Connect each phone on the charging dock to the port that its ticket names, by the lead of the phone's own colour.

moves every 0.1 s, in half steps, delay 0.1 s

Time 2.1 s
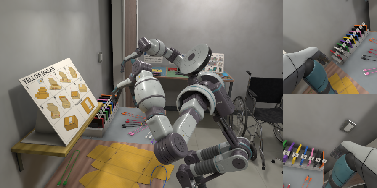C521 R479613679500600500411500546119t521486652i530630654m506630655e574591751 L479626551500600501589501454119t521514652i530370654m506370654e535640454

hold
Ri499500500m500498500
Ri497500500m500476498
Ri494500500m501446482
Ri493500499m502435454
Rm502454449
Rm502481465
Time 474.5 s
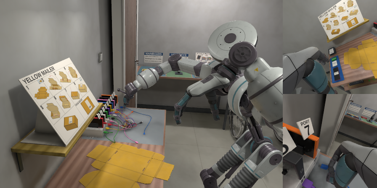C521 R466703702475597496510507599000t524550634i528564636m509556578e575598706 L552588427499600500600501510119t521514652i530370654m506370654e648606376

R511504496478508508500
R515506494471510511500
R518506494467510513500t502514492i503486491
R518506494466510514500t503516490i504484489
R518508494466508514500t503519489i504482487
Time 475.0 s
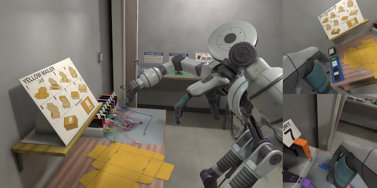C521 R469704699466591477515530594000t524550634i528564636m509556578e583599710 L552588427499600500600501510119t521514652i530370654m506370654e648606376

R517508495469508514500t504521487i505480485
R512512497477506510500t504523485i505478483
R510514500485504506500t505525483i506476481
R505512504t504524484i505477482
R504510508502500497500t503520487i504480485
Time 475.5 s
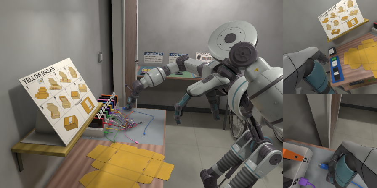C521 R471706698456581461517550585000t524550634i528564636m509556578e593600714 L553587427499600500600501510119t521514652i530370654m506370654e648606376

R504512511511498493500t504522486i505479484
R503512515515496491500t504525484i505477482
R502510517517496488500t504526483i505477481
R502510517518498486500
R500510516522498484500e463494486
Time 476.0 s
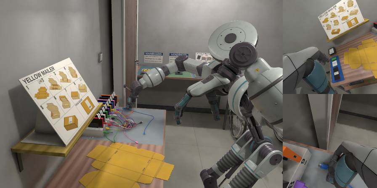C521 R472707701463588470518539590000t524550634i528564636m509556578e590600713 L553588427499600500600501510119t521514652i530370654m506370654e648606376

R502508517525496484500e461492485
R502506514528496484500
R500506513531498483500
R499504507527500485500
R498500503520500490500
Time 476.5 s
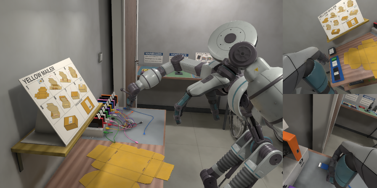C521 R473708705475596491519514597000t524550634i528564636m509556578e581599709 L552587427499600500600501510119t521514652i530370654m506370654e648606376

R499500502511500496500
R499500502t504522486i505479484
Rt503519489i504482487m500501498
Rt502515491i503485490
Rt502513493i503487492
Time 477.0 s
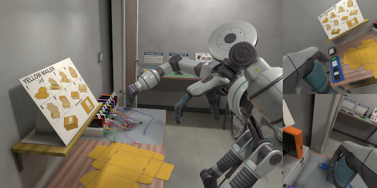C521 R473708706478598497520507598000t524550634i528564636m509556577e577599707 L553587427499600500600501510119t521514652i530370654m506370654e648606376

R498498499m500500501
R497494498501504498500
R495486491501508498500i503487491
R488480483500512497500
R480476474500516497500
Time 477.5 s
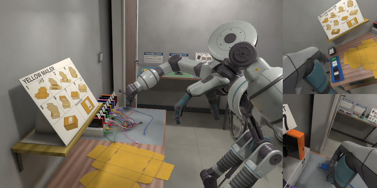C521 R472706705479598498523507597000t524550634i528564637m509557578e576599707 L552587427499600500600501510119t521514652i530370654m506370654e648606376

R472478471500516497500t502514491i503486490m500499501
R473486476500512497500t502513492i503487491
R477496487
R484500495501502498500
R490502500
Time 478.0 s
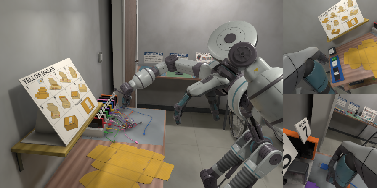C521 R466702699480598500533507594000t524549634i528564636m509556578e568598702 L552588427499600500600501510119t521514652i530370654m506370654e648606376

R494500501
hold
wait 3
R496500502500498500500
R492500504500494500500
R489500504
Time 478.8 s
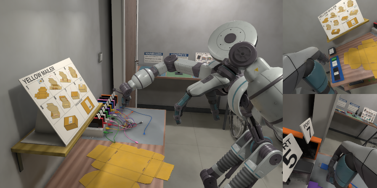C521 R465702699481598500533506594000t524549634i528564636m509556578e566598701 L552588427499600500600501510119t521514652i530370654m506370654e648606376

R490502503500496500500e489494494
R489500501
R489498501
R490498503500498500500
R493500502500496500500
